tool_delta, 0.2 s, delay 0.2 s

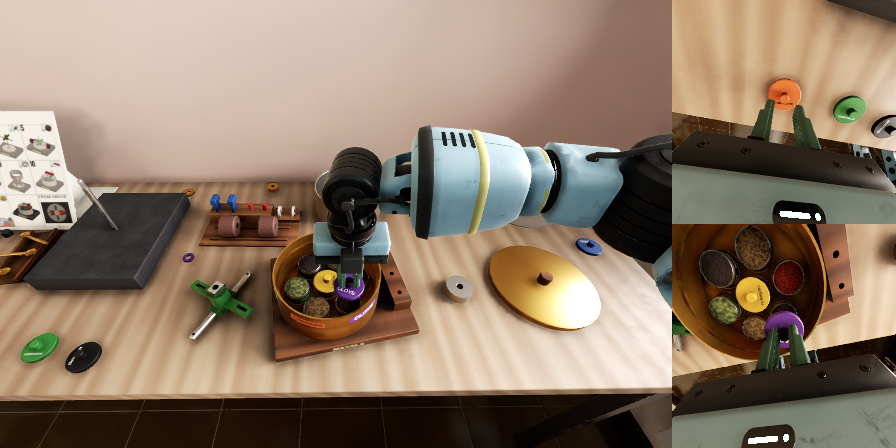R 23 422 296, 1 100 0, 100 -1 0, 14. L -689 493 231, -1 100 0, 100 1 0, 27. Base. Head 0 44. Camera 554, 0 69 72, 100 0 0

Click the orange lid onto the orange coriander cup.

R500500513500500500493 L501500509 B500500500 E500500
